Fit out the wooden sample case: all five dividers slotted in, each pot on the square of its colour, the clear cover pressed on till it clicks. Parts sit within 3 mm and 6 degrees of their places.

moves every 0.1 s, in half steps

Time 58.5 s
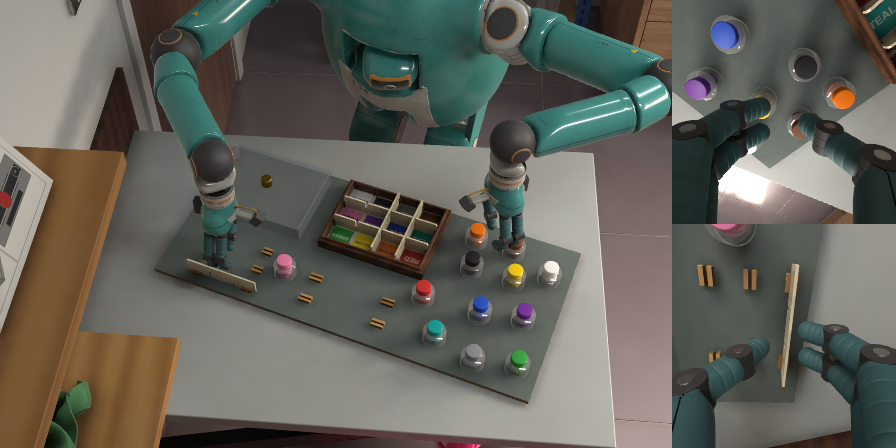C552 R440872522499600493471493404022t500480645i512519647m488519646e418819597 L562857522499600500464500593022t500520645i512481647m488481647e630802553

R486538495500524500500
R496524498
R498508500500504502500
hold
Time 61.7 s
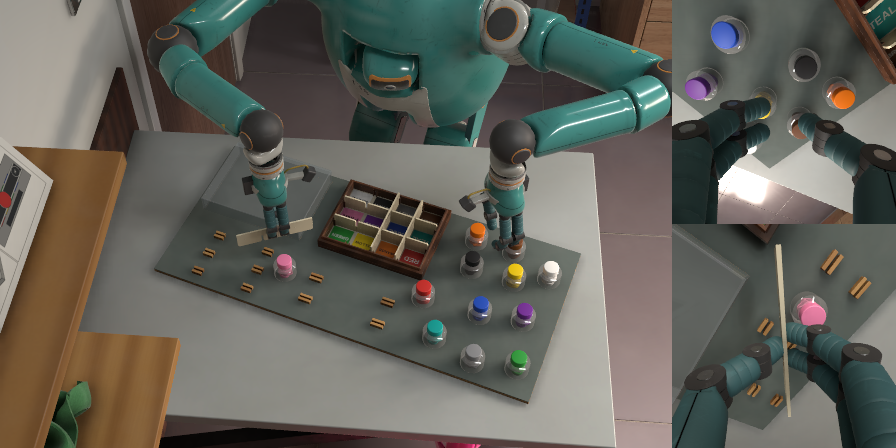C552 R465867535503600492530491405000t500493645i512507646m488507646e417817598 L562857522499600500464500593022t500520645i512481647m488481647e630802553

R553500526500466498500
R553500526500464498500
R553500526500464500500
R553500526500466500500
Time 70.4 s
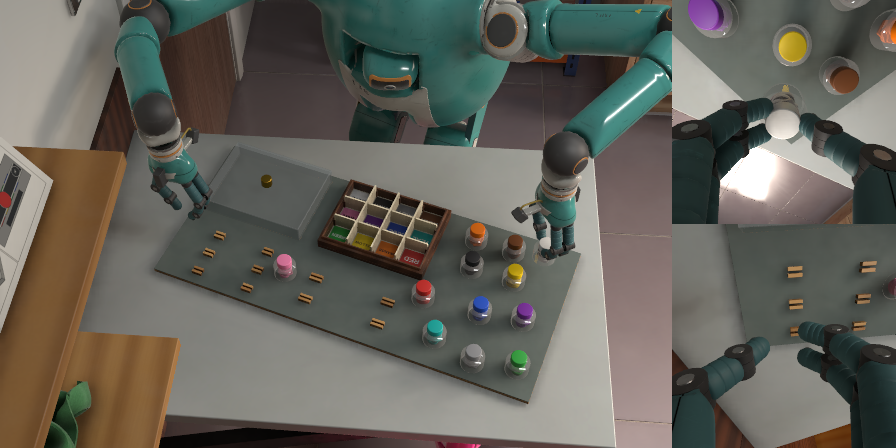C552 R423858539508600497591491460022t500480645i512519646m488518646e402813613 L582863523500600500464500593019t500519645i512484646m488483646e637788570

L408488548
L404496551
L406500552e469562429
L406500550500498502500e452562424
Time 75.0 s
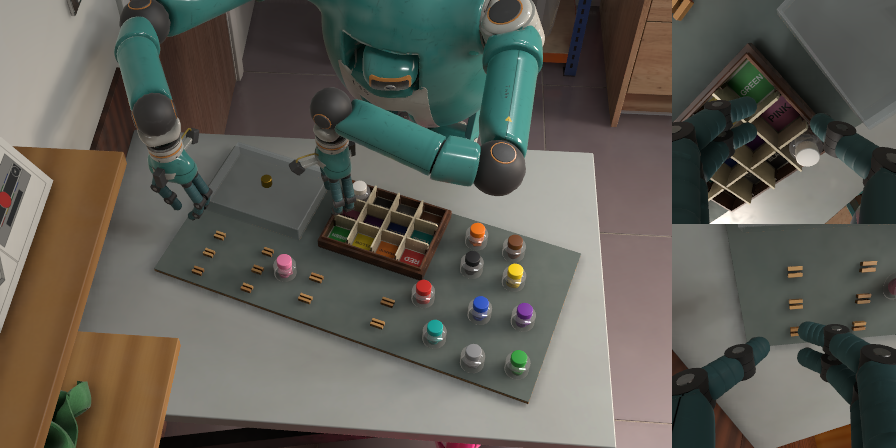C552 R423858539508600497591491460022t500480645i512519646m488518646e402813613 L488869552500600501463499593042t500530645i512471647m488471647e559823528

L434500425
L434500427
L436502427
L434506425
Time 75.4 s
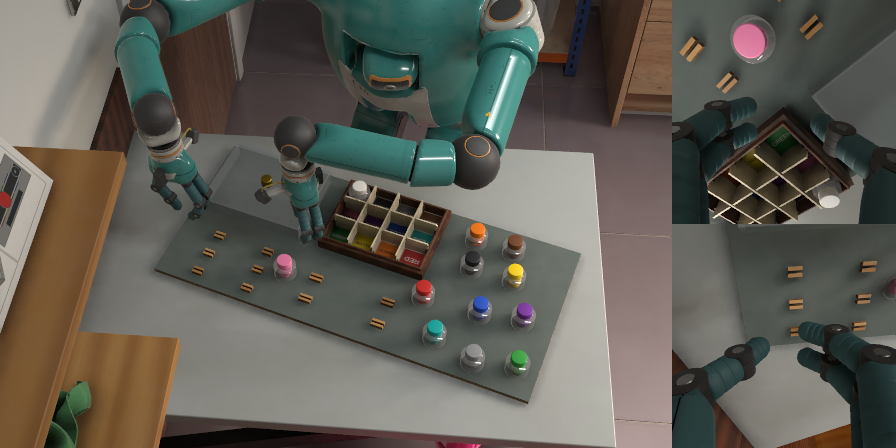C552 R423858539508600497591491460022t500480645i512519646m488518646e402813613 L474869536500600501463499593042t500530645i512471646m488471647e548821531

L439512431
L456522450498502500500
L475530471
L489522486
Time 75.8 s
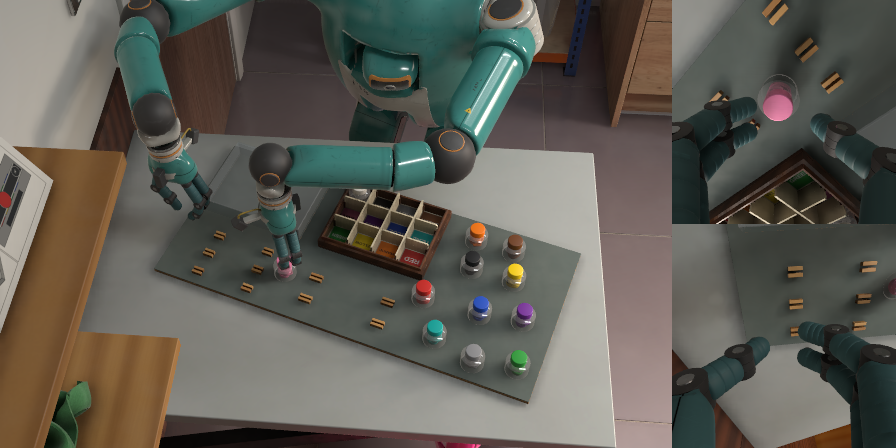C552 R423858539508600497591491460022t500480645i512519646m488518646e402813613 L466873526501600501464500593042t500530645i512471646m488471647e539822535

L498508496498500502500
L500500500
hold
hold
hold
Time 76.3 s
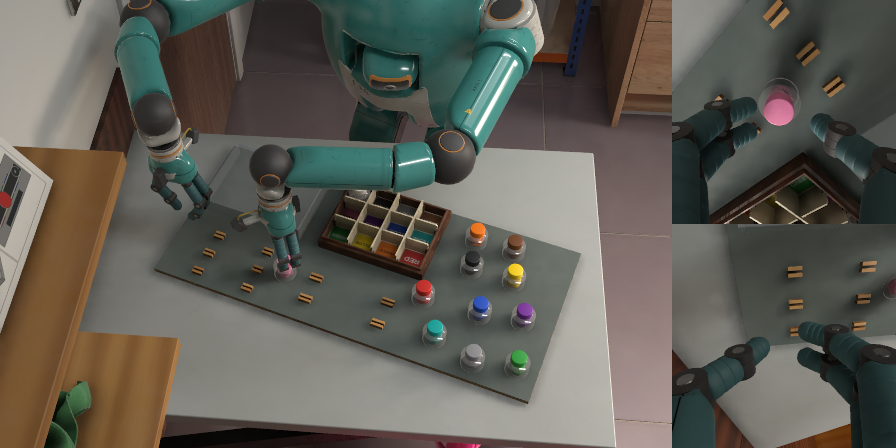C552 R423858539508600497591491460022t500480645i512519646m488518646e402813613 L465874526500600500464500593042t500530645i512471646m488471647e539822535

L502510498t500496500i500505500m500505500
L502522498
L502526498t500496500m500505500
L500522498t500496500i500505500m500505500
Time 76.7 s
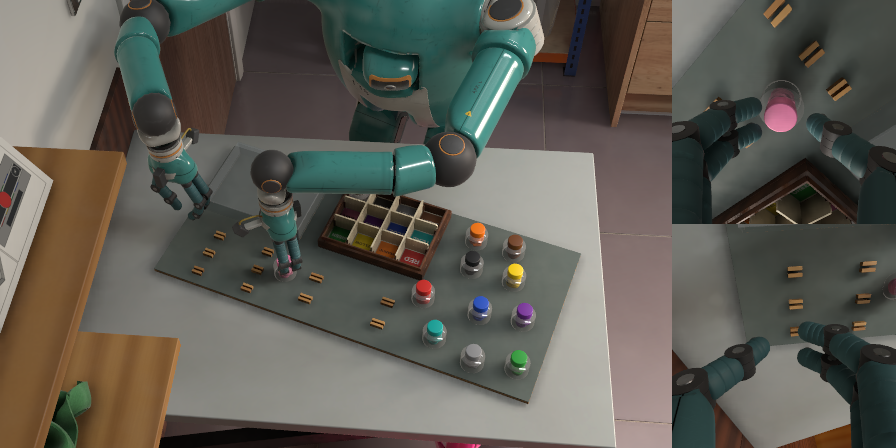C552 R423858539508600497591491460022t500480645i512519646m488518646e402813613 L466878526500600500464500593034t500526645i512475646m488475647e539824534

L500514498t500496500i500504500m500505500
Lt500496500i500504500m500505500
Lt500496500i500504500m500505500
Lt500496500i500504500m500505500
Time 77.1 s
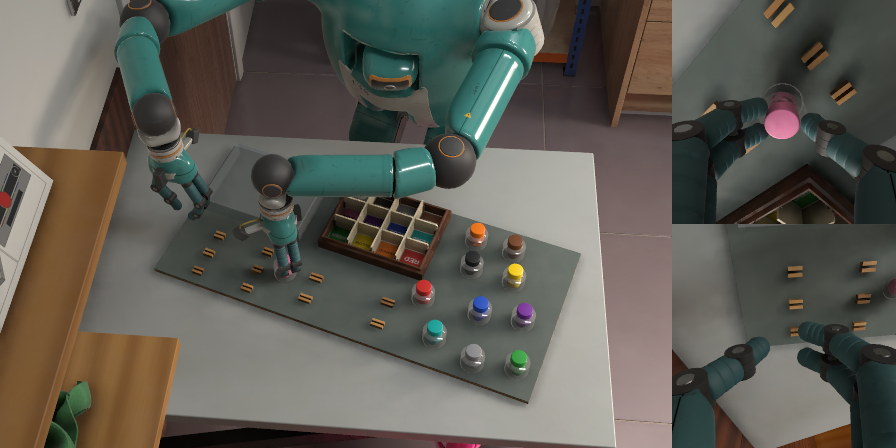C552 R423858539508600497591491460022t500480645i512519646m488518646e402813613 L465880525500600500464500593024t500522645i512480646m488481647e539825535

Lt500496500i500504500m500505500
Lt500501500i500504500m500501499
Li500505500m500500499
L500496500t500497499i500501500m500504499
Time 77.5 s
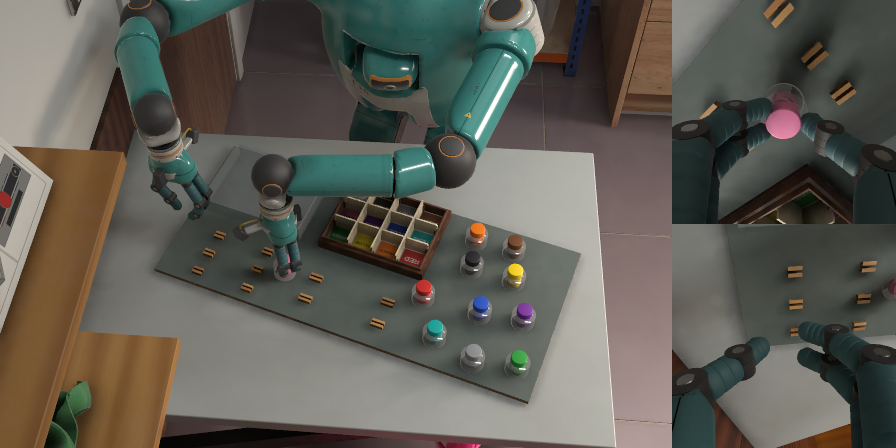C552 R423858539508600497591491460022t500480645i512519646m488518646e402813613 L465880525500600500464500593022t500522646i512483647m488482647e539825535

L500478500t500491498i500503499m500507499
L502456502i500501499m500506499
L510430510i500504498m500506498
L523418523i500505498m500507498
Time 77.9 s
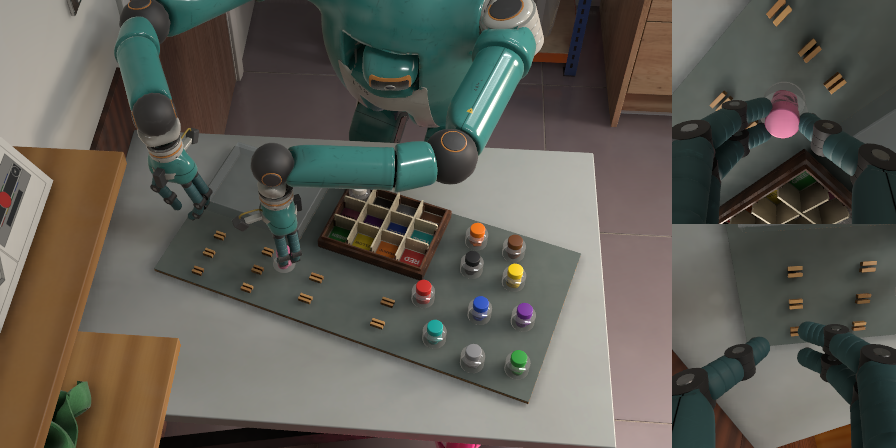C552 R423858539508600497591491460022t500480645i512519646m488518646e402813613 L466871526500600500464500593019t500519645i512483647m488483647e540820534

L544438546t500493497m500508497
L567472565t500492497i500505498
L578492574t500491497i500506498m500509497
L578498576502498500500t500490497i500507498
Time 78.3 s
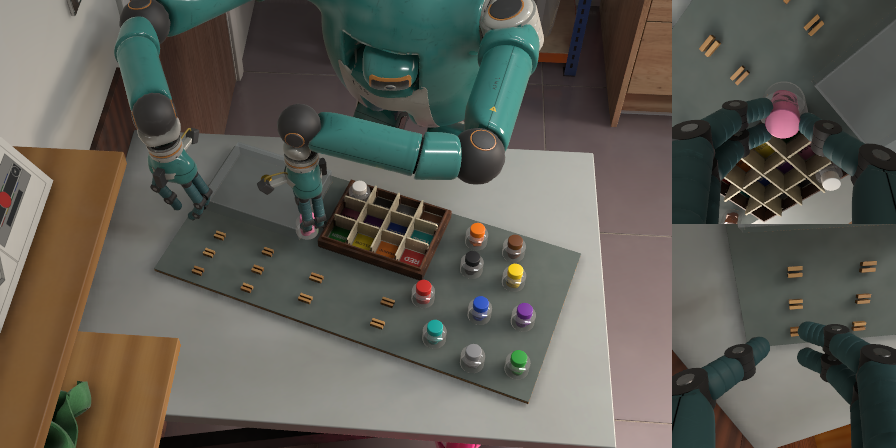C552 R423858539508600497591491460022t500480645i512519646m488518646e402813613 L479862539500600499464501593019t500519645i512483646m488483647e552817530

L578500578m500509497
L576504575
L559518557t500490496
L536528536
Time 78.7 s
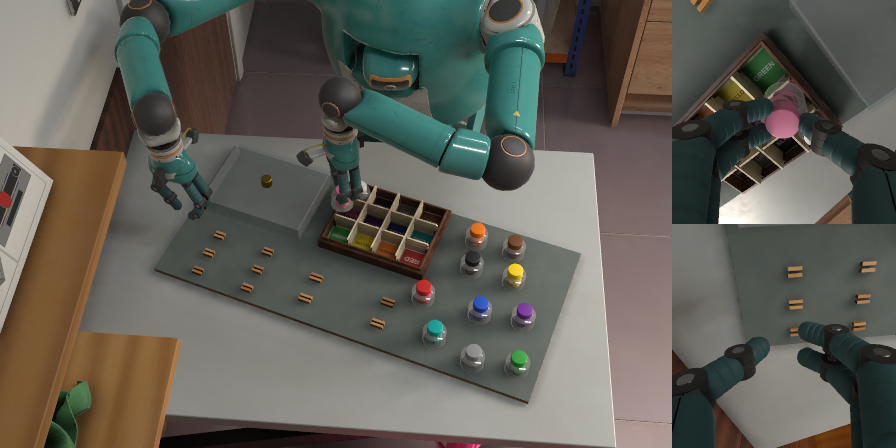C552 R423858539508600497591491460022t500480645i512519646m488518646e402813613 L494863553500600499463501593018t500519645i512484646m488483647e563819528

L517522517
L504508504
hold
hold
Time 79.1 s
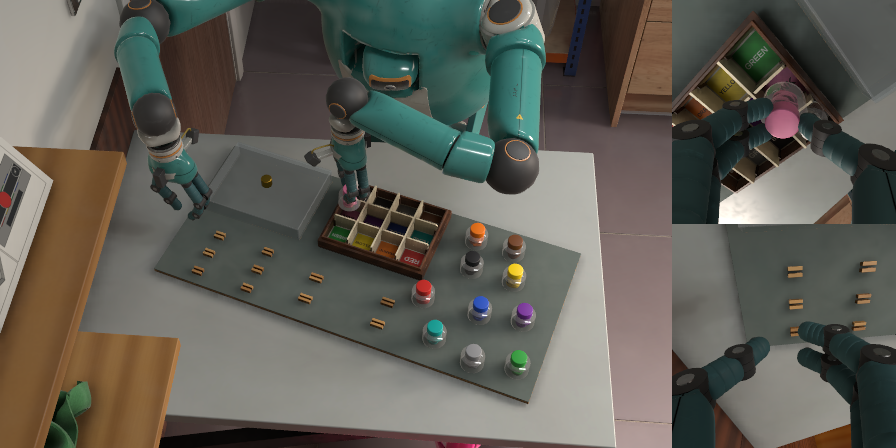C552 R423858539508600497591491460022t500480645i512519646m488518646e402813613 L497866556500600500463500593018t500519645i512484646m488483647e564821527

L498512500500500494500
L496522500498500490500
L496528500
L500528500500500498500
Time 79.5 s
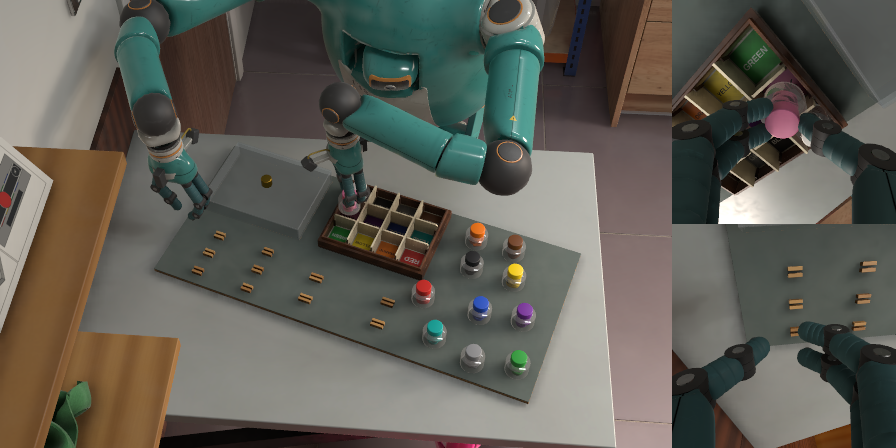C552 R423858539508600497591491460022t500480645i512519646m488518646e402813613 L496870556505600499463503593018t500519645i512484646m488483647e561822528

L502528500
L500528500
L498526500
L500524500
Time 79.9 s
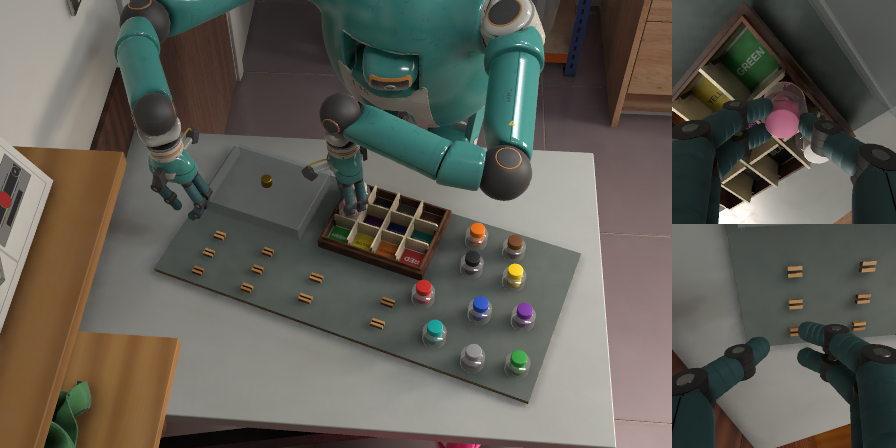C552 R423858539508600497591491460022t500480645i512519646m488518646e402813613 L497875556505600499463502593018t500519645i512484646m488483647e562826528

L500514500
hold
hold
Lt500491497
Lt500496499i500503499m500505499
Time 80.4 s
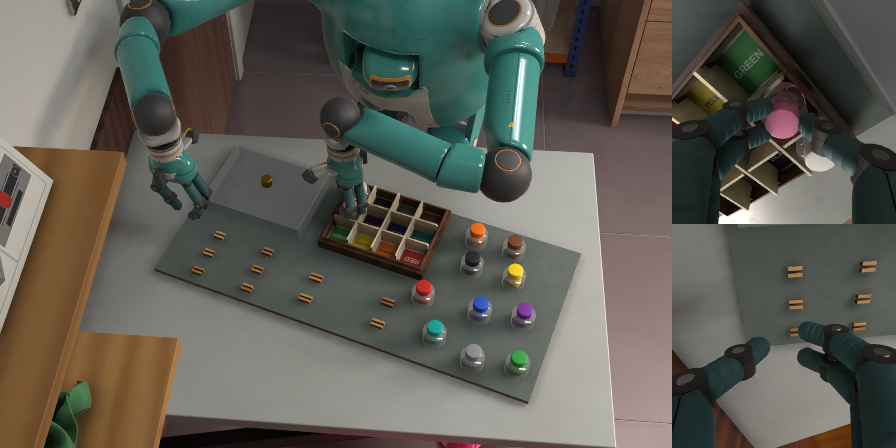C552 R423858539508600497591491460022t500480645i512519646m488518646e402813613 L497878556505600499463503593018t500519645i512484646m488483647e562827528

L500500500t500501500i500499500m500499500
Lt500502500i500498500m500498500
L500500500t500503500i500497500m500497500
Lt500503500i500496500m500496500
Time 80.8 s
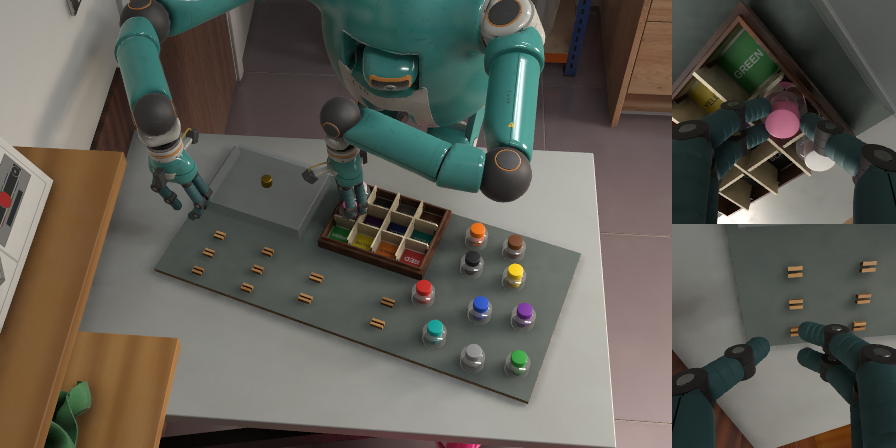C552 R423858539508600497591491460022t500480645i512519646m488518646e402813613 L497878556505600499463502593023t500521645i512482646m488481647e562827528

L500496500t500508500i500490500m500490500
L502478498i500487500m500488499
L508462492t500506500i500489500m500491500
L528460465i500496500m500497500
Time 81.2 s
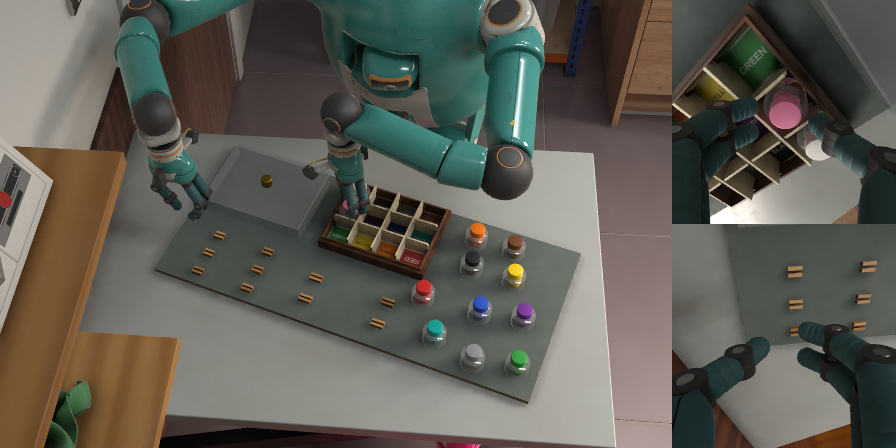C552 R423858539508600497591491460022t500480645i512519646m488518646e402813613 L497873555505600499463503593041t500529645i512471646m488471646e563824528

L551468438
L566482421i500501500
L572496418500500502500i500501500
L572500416
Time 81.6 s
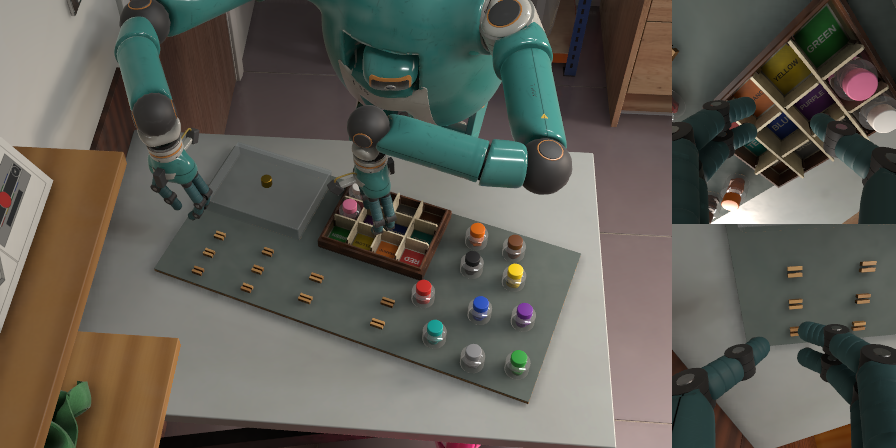C552 R423858539508600497591491460022t500480645i512519646m488518646e402813613 L510869540504600499463502593042t500530646i512470646m488471647e581821527

L570500417
L572500415500500500500e577482516
L572502416e569480519
L570502419
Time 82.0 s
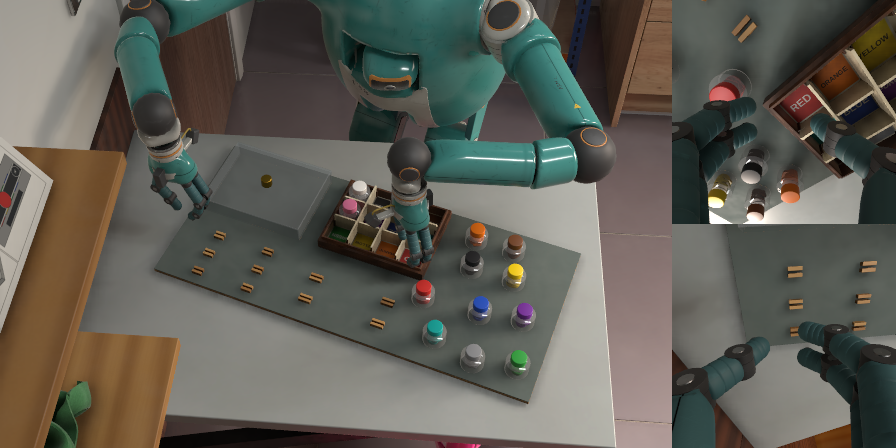C552 R423858539508600497591491460022t500480645i512519646m488518646e402813613 L526869522503600500463501593042t500530646i512471646m488471647e598817531

L570500417500500502500
L570500417
L572500418
L572500416
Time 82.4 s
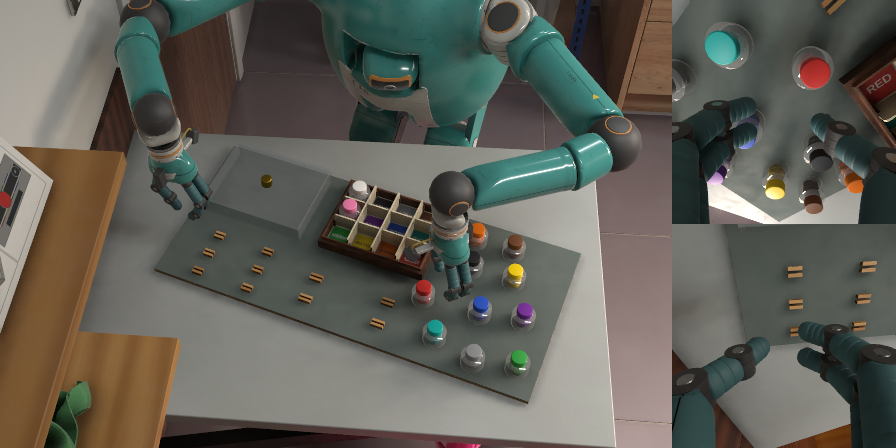C552 R423858539508600497591491460022t500480645i512519646m488518646e402813613 L541869504502600500463500593042t500530646i512471646m488471647e607815535

L572502416500502500500
L570502417
L570502417
L570504421498500502500
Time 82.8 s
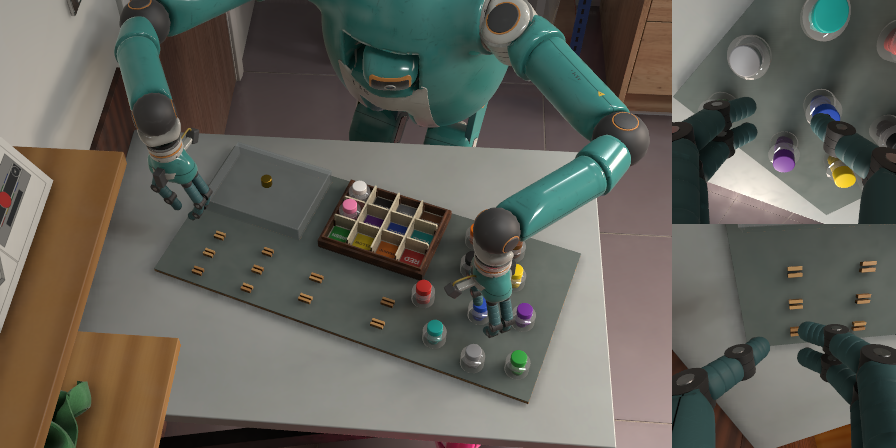C552 R423858539508600497591491460022t500480645i512519646m488518646e402813613 L555869488501600501464500593042t500530646i512471646m488471647e610815536

L568508423
L549522442
L530532465
L513524485
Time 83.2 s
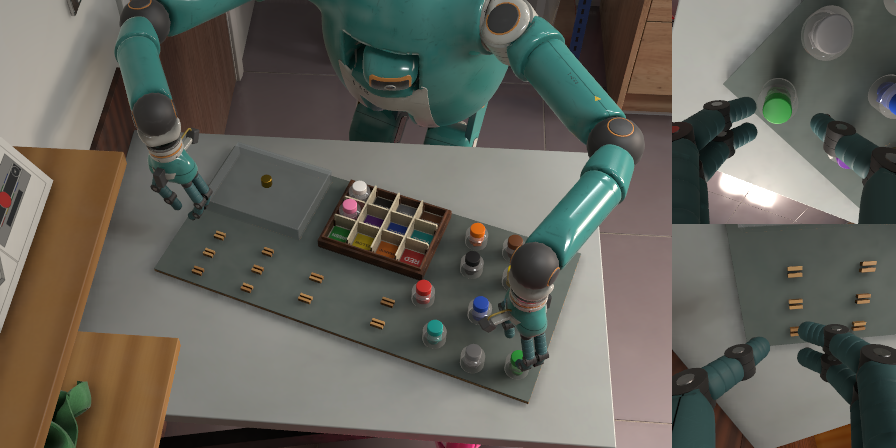C552 R423858539508600497591491460022t500480645i512519646m488518646e402813613 L568873472500600500464500593042t500530646i512471646m488471647e608818535

L504506496500500500500
hold
L498500500
hold
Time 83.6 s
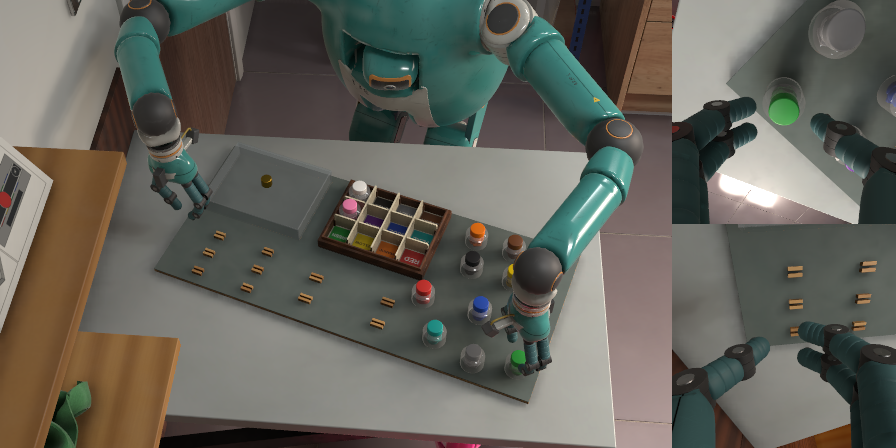C552 R423858539508600497591491460022t500480645i512519646m488518646e402813613 L569874472500600500464500593042t500530646i512471646m488471647e608818535

hold
hold
L498500500
hold
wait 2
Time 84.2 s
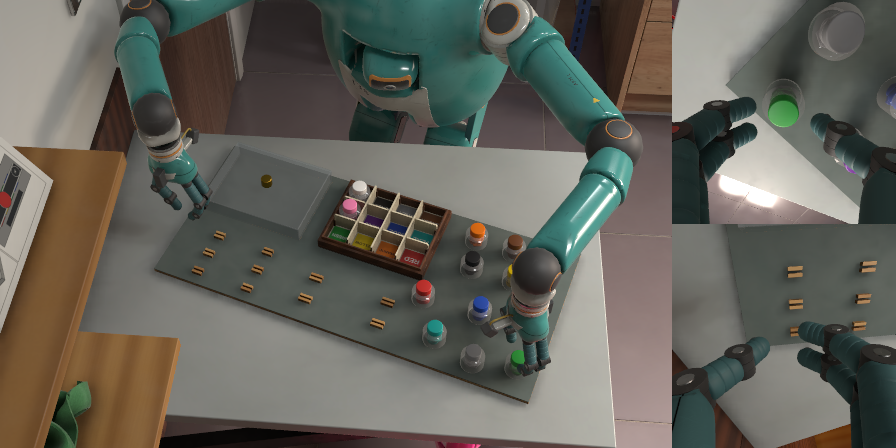C552 R423858539508600497591491460022t500480645i512519646m488518646e402813613 L568874472500600500464500593042t500530646i512471646m488471647e608818535

L500510500t500495500i500505500m500505500
L500520502
L500524502t500495500m500505500
L500520502t500495500i500505500m500505500
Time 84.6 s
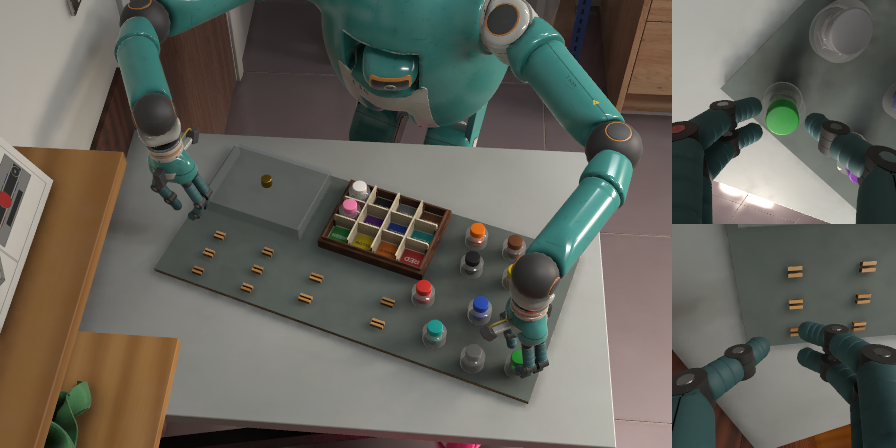C552 R423858539508600497591491460022t500480645i512519646m488518646e402813613 L568878472500600500463500593032t500525645i512475646m488476647e608819535

L500512502t500495500m500505500
L500504500t500495500i500504500m500505500
Lt500495500i500504500m500505500
Lt500495500i500504500m500505500
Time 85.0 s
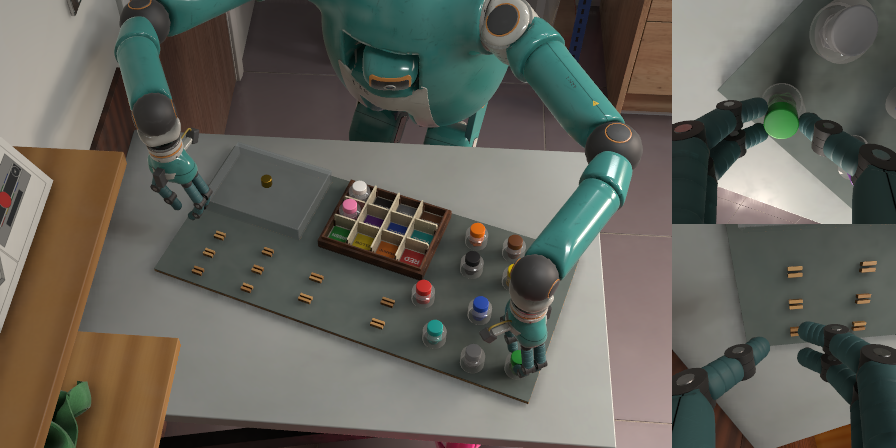C552 R423858539508600497591491460022t500480645i512519646m488518646e402813613 L568879472500600500463500593022t500519646i512480646m488481647e608820535

Lt500499500i500504500m500501500
Li500505500
Lt500497499i500501500m500503499
L500498500t500492498i500503499m500507498
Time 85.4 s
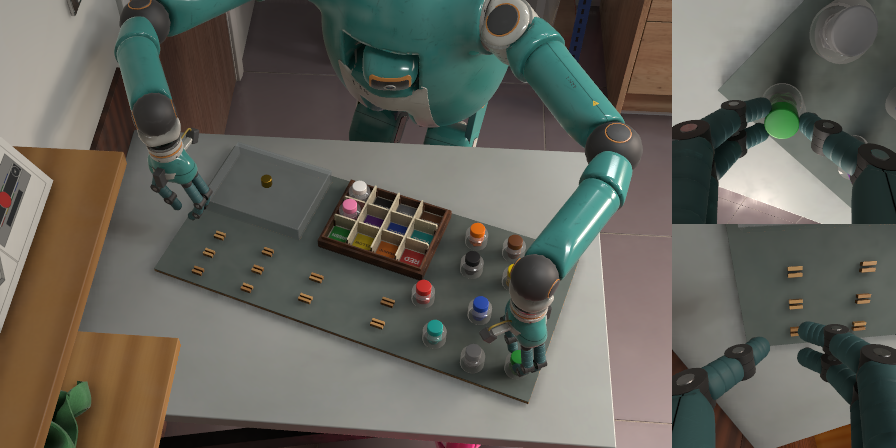C552 R423858539508600497591491460022t500480645i512519646m488518646e402813613 L568879472500600500464500593021t500519646i512482647m488481647e608820535

L500482500t500490496i500504498m500508497
L498460500t500491497i500505498
L492434506t500491497m500508498
L485422515i500506498
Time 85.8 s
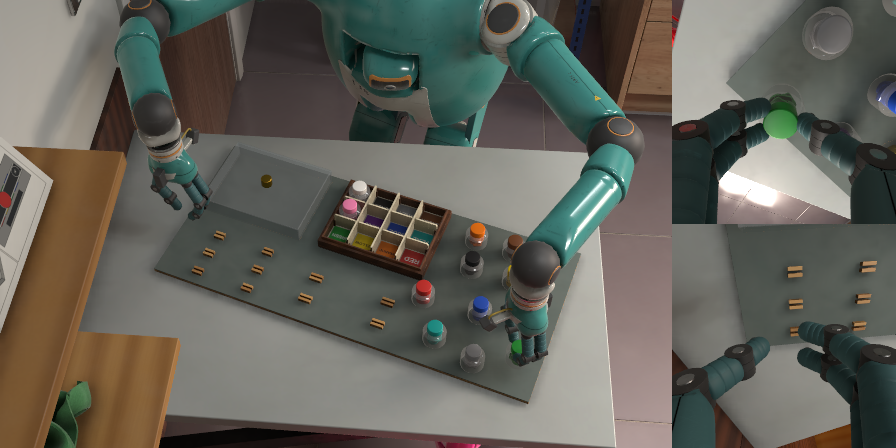C552 R423858539508600497591491460022t500480645i512519646m488518646e402813613 L567869473500600500464500593019t500518645i512482646m488481647e608817535

L464436536
L441466555m500509497
L427486568t500491497e502490502
L425494570t500490497i500507498m500510497e498492500
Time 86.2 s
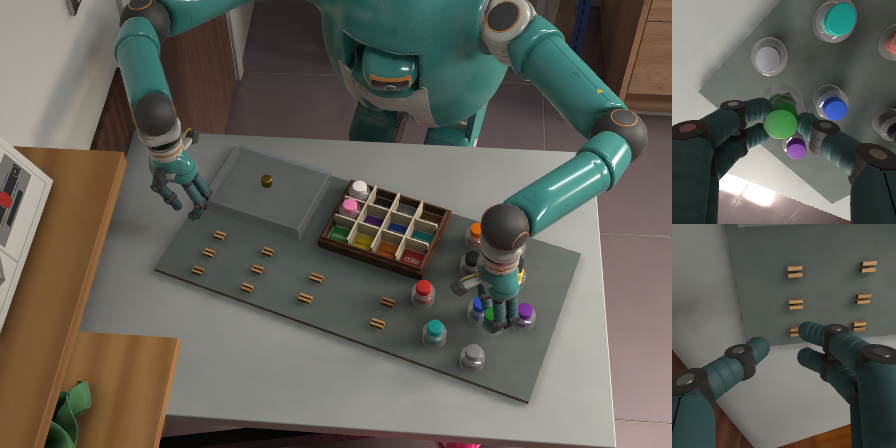C552 R423858539508600497591491460022t500480645i512519646m488518646e402813613 L554862485500600500464500593019t500518646i512482646m488482647e608813535

L425498572t500490496
L425500570t500489496
L425502570
L425500570
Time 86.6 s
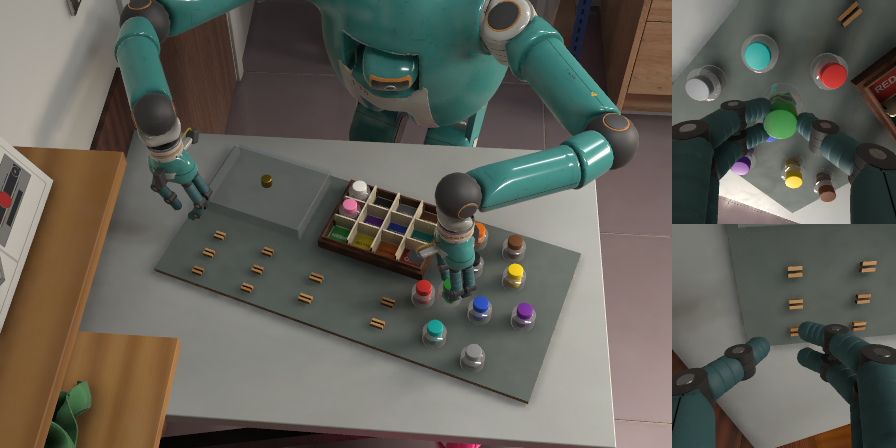C552 R423858539508600497591491460022t500480645i512519646m488518646e402813613 L538862501500600500464500593018t500517646i512482646m488481647e605813534

L425500572i500508498m500511497
L425500572
L427498570
L427500570
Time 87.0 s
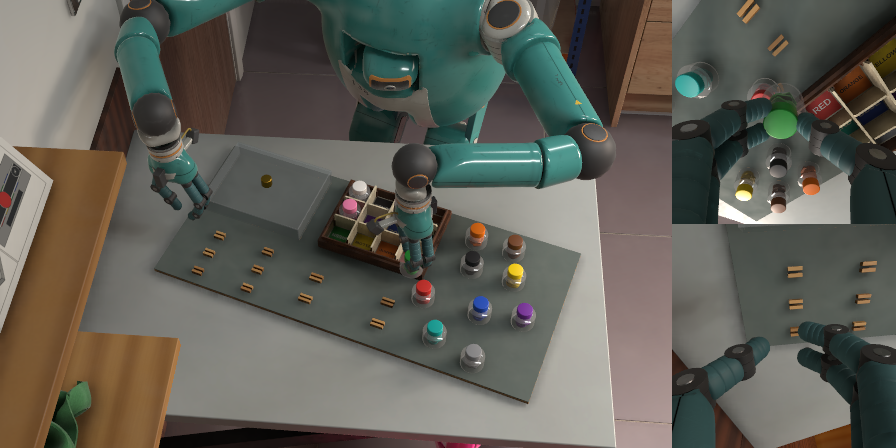C552 R423858539508600497591491460022t500480645i512519646m488518646e402813613 L522862516500600500464500593018t500518646i512483647m488482647e595815530

L425500572500500502500
L425500570e437502489
L425498570
L425500570
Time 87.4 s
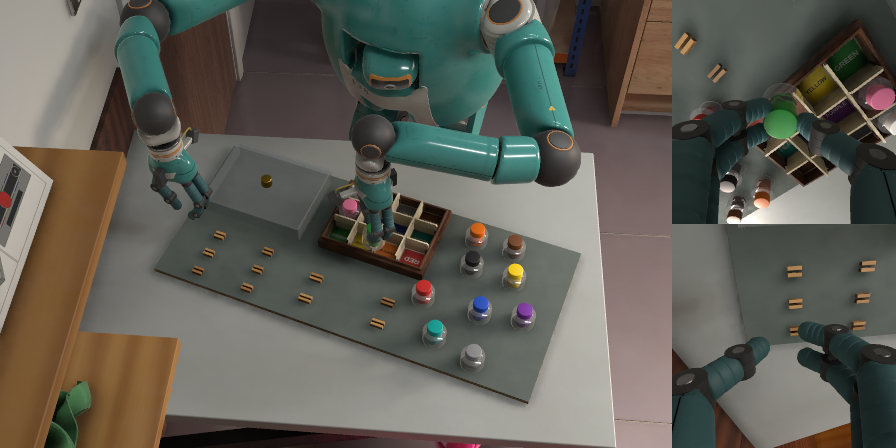C552 R423858539508600497591491460022t500480645i512519646m488518646e403813614 L506862532500600500464500593018t500518646i512483647m488482647e581816527

L427504572
L431504567
L450516548
L471528527
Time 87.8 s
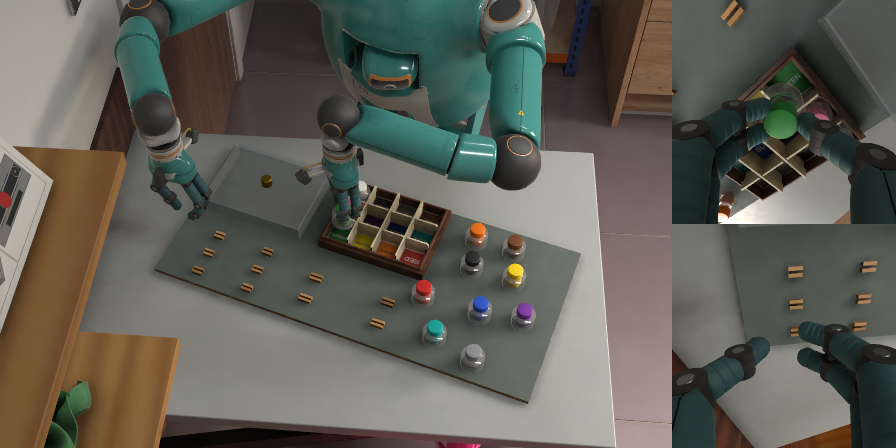C552 R423858539508600497591491460022t500480645i512519646m488518646e403813614 L493864544500600500464500593018t500518646i512483647m488482647e565818527

L487520513
L496508504
hold
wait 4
L502498498
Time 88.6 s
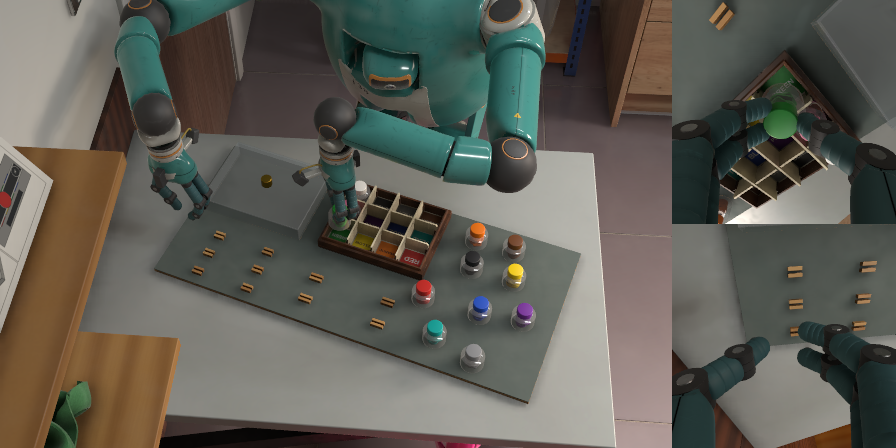C552 R423858539508600497591491460022t500480645i512519646m488518646e402813614 L492866545500600500464500593018t500518646i512483647m488482647e563820528

hold
L500500500
hold
hold
L500512500
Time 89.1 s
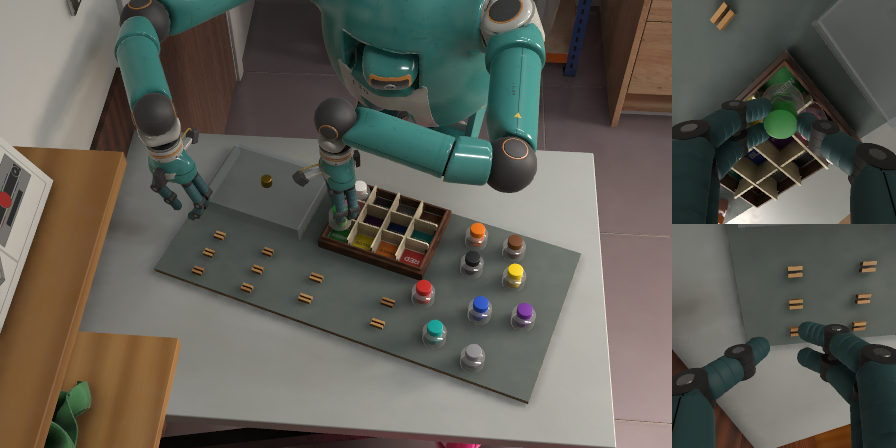C552 R423858539508600497591491460022t500480645i512519646m488518646e402813614 L492866545500600500464500593018t500518646i512483647m488482647e563820528

L500522500
L500526500
L498526500
L498528502
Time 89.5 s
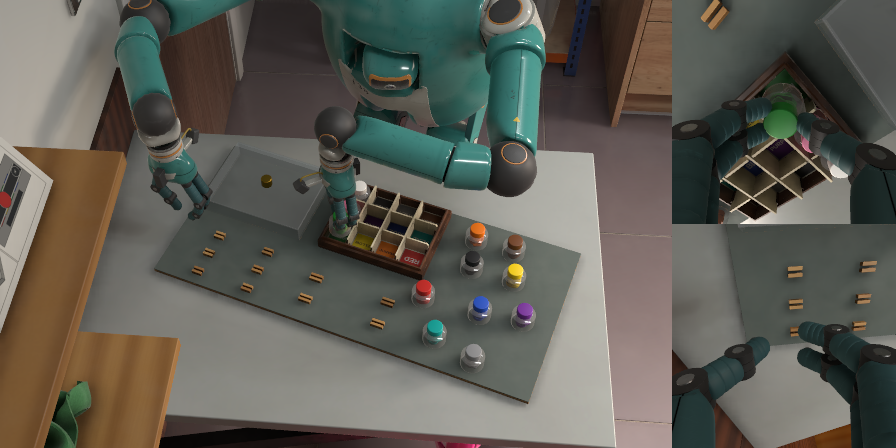C552 R423858539508600497591491460022t500480645i512519646m488518646e402813614 L492872545500600500464500593018t500518646i512483647m488482647e564823528

L500528500
L502528500
L500524500
L500514500
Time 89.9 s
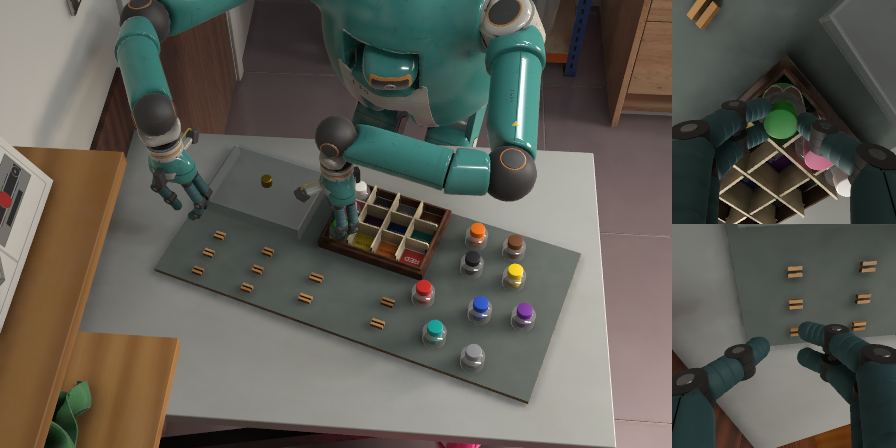C552 R423858539508600497591491460022t500480645i512519646m488518646e402813614 L492877545500600500464500593018t500518646i512483647m488482647e564826528

L500504500
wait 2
Lt500495498i500504498m500505498
L500500500t500499500i500500501m500500501
Lt500501500i500498500m500498500
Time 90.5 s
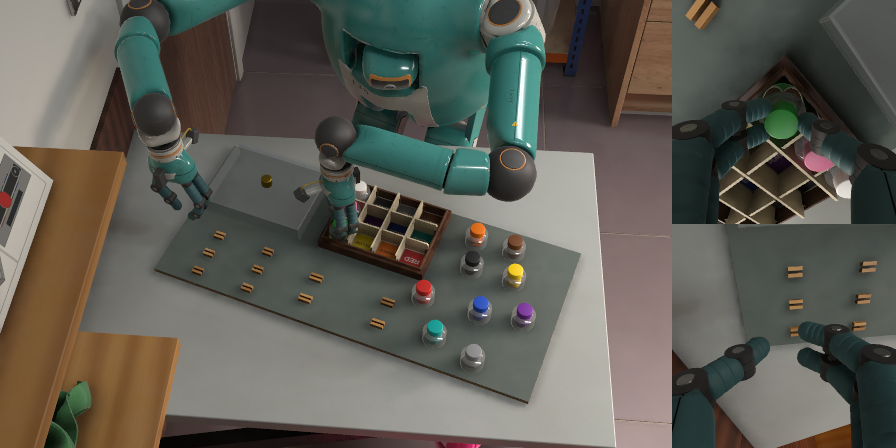C552 R423858539508600497591491460022t500480645i512519646m488518646e402813614 L492878545500600500464500593020t500519646i512482647m488482647e564826528

Lt500502500i500497500m500497500
Lt500503500i500496500m500496500
L502498500t500508500i500492500m500491500
L502482498t500510500i500491500m500487500
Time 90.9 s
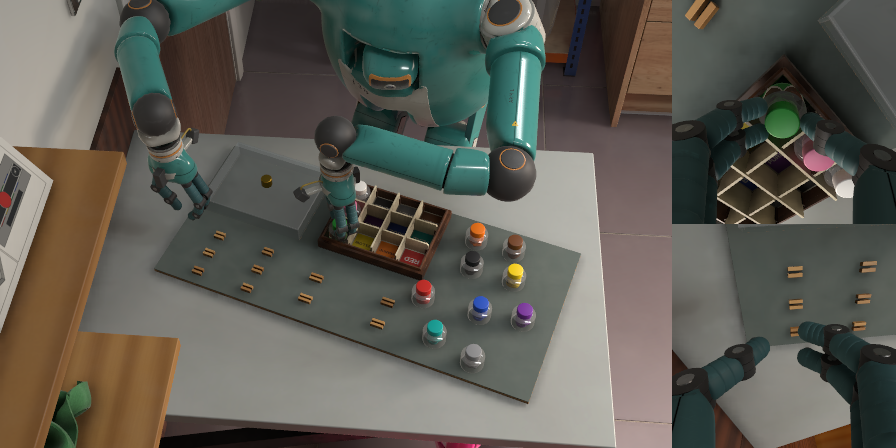C552 R423858539508600497591491460022t500480645i512519646m488518646e403813614 L492877545500600500463500593027t500523646i512478647m488480647e564826528

L508466498m500486500
L532460490m500495500
L559464481m500500499
L579478472m500503500
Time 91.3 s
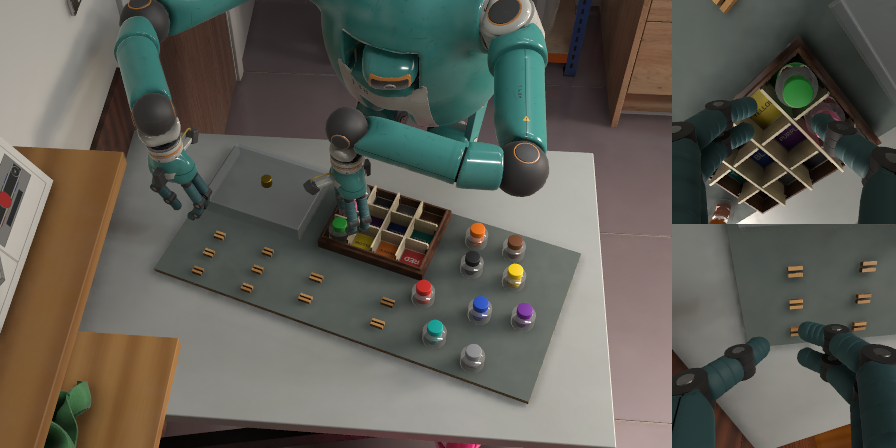C552 R423858539508600497591491460022t500480645i512519646m488518646e402813614 L499870543500600500464500593044t500531646i512471647m488469647e571822527

L589492470t500499500
L593498470
L593500472
L593500472e595476524
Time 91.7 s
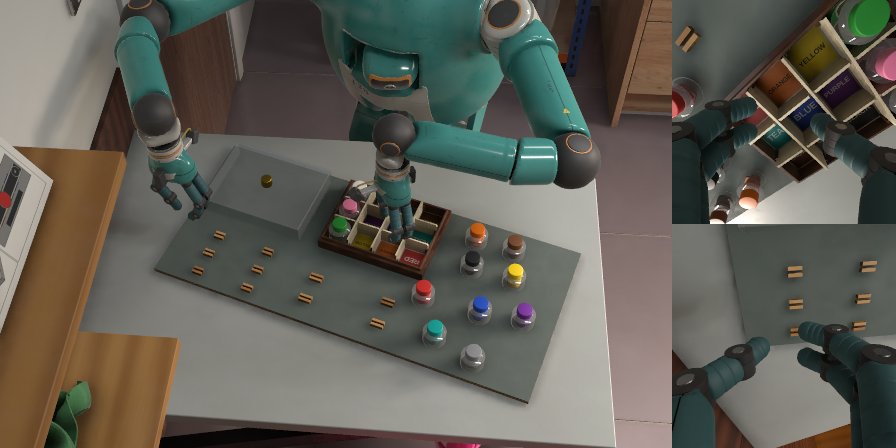C552 R423858539508600497591491460022t500480645i512519646m488518646e402813614 L519869536500600500463500593042t500530646i512471647m488471647e592819529

L591500472
L593500470
L591500470
L591506470
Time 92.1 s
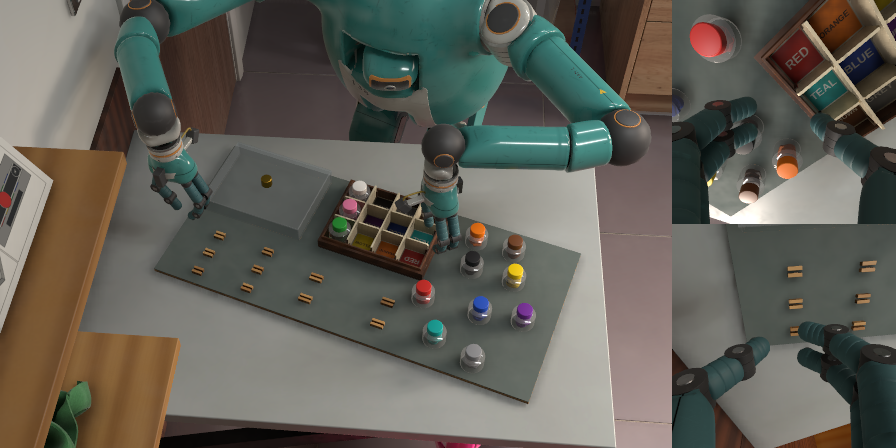C552 R423858539508600497591491460022t500480645i512519646m488518646e402813613 L539869530500600500464500593042t500530646i512471647m488471647e613813538

L587510472
L563522481
L535530488
L516522495
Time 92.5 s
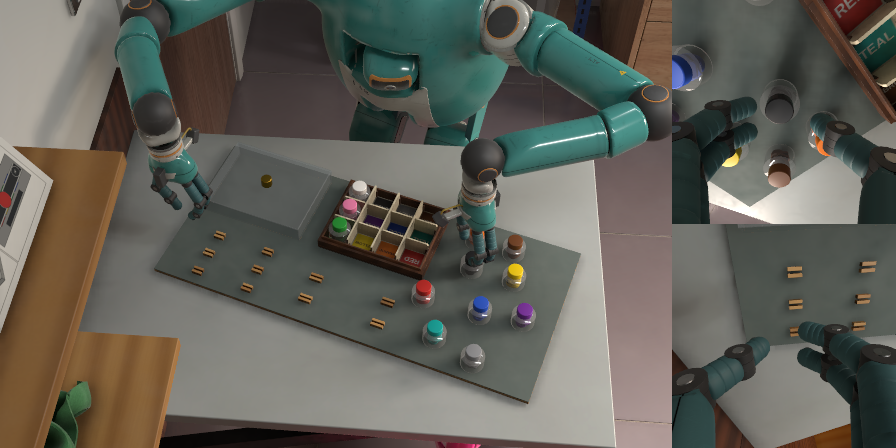C552 R423858539508600497591491460022t500480645i512519646m488518646e402813613 L552873526500600500464500593042t500530646i512471647m488471647e624810546

hold
L500500500
hold
hold
hold
